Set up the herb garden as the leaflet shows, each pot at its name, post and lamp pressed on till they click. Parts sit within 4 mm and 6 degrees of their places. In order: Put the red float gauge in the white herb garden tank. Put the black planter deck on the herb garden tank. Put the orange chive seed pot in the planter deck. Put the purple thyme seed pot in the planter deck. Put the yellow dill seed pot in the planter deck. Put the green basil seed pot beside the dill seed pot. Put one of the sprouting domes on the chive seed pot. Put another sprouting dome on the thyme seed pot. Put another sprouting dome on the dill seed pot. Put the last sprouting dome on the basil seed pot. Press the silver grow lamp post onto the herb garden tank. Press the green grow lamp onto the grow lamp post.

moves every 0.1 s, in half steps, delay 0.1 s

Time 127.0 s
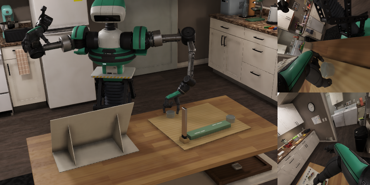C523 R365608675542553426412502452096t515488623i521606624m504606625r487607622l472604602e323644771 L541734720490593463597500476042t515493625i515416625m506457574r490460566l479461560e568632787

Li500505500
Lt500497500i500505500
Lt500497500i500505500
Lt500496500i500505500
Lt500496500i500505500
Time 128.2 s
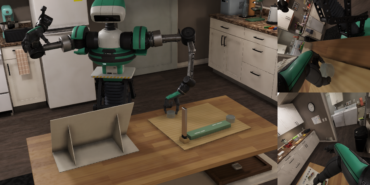C523 R365608675542553426412502452096t515488623i521606624m504606625r487607622l472604602e323644771 L541734720490593463597500476032t515488624i515425625m506456570r490460563l479461556e568632787

L493472496t501489499i501510499m500500497r500500497l500500498
L478458489m500500497r500500497l500500498
L452456476503504500500t501490499m500500497l500500498
L425462462503508500500m500500497r500499498l500499498
L405470452503510500500
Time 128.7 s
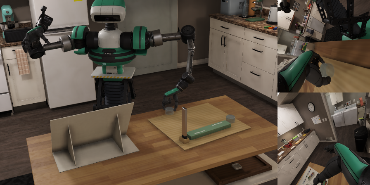C523 R365608676542553426412502452096t515488623i521606624m504606625r487607622l472604602e323644771 L535725717490593464597501474032t515487624i515425625m506456565r491460558l479460553e568631787

L398476447501508498500i501510498m500499498
L396476447500508500500r499499499l500499499
L396476447500510500500m500499499
L394476449500510500500
L396476447501510498500i501509499r500498499
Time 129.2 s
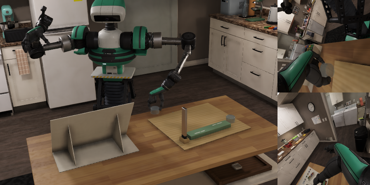C523 R365608675542553426412502452096t515488623i521606624m504606625r487607622l472604602e323644771 L510718705487593465594501467033t515488624i515425625m506455563r490459557l478459551e566644775

L394478449501508498500
L393478448500508500500
L396478447500510500500
L396476447500510500500
L397476449500508500500
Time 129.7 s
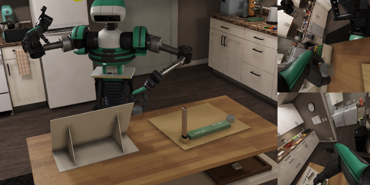C523 R365608675542553426412502452096t515488623i521606624m504606625r487607622l472604602e323644771 L485712692485593467591500460033t515488624i515425625m506455563r490457556l478459551e555659755

L395478454500508500500
L391482462498510499500
L389488481498510499500e464506465
L389494502500508500500e475502477
L393500520499508502500
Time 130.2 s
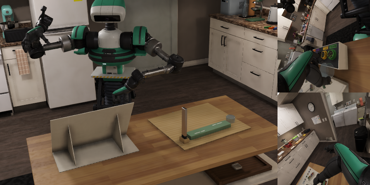C523 R365608675542553426412502452096t515488623i521606624m504606625r487607622l472604602e323644771 L458707684483593468588500452033t515488624i515425625m506455563r490457556l478459551e538664738

L398506532499508502500
L414510532499508502500
L434518526
L459522515
L481514505
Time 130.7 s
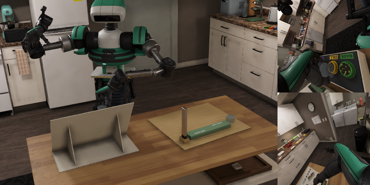C523 R365608675542553426412502452096t515488623i521606624m504606625r487607622l472604602e323644771 L437709692481593469585500447033t515488624i515425625m506455563r490457556l478459551e528668733

hold
hold
hold
Lt499491499
hold
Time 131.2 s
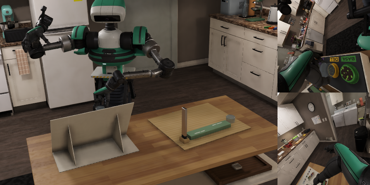C523 R365608675542553426412502452096t515488623i521606624m504606625r487607622l472604602e323644771 L436709692481593469585500448033t515488624i515425625m506455563r490457556l478459551e528668734

L497504495
L496506492
hold
hold
Lt501490500
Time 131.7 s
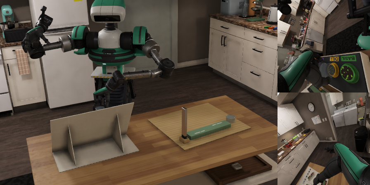C523 R365608675542553426412502452096t515488623i521606624m504606625r487607622l472604602e323644771 L436710692481593469585500448033t514488624i515425625m506455563r490457556l478459551e527669733

hold
L497504497
L497512497503502500500
L496522499504502501500
L495528496
